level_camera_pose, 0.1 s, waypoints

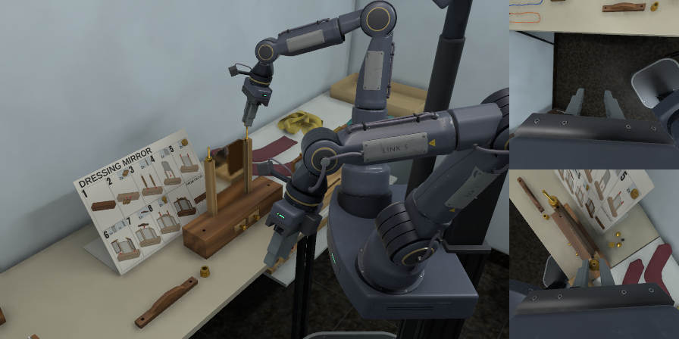R -20 644 1297, -28 96 -10, -35 0 94, 19. L 45 607 654, -32 94 -13, 57 30 76, 38. Base. Camera 983, 0 54 84, 100 0 0
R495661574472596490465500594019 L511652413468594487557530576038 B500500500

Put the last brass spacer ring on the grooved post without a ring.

R494663574472596490465499594000 L511652414468594487557530576038
